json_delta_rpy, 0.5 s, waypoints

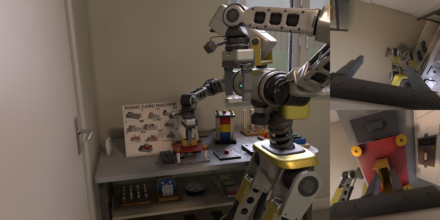R 277 -303 863, 0 0 -100, 1 -100 0, 27. L 269 301 1179, 0 0 -100, 0 -100 0, 110. Base. Camera 577 1038 1293, -13 -97 -19, -99 15 -6

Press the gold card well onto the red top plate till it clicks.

{"right": {"position": {"x": -0.4, "y": 0.3, "z": -14.7}, "grip": 0.00}, "left": {"position": {"x": 0.0, "y": 0.1, "z": -0.1}}}
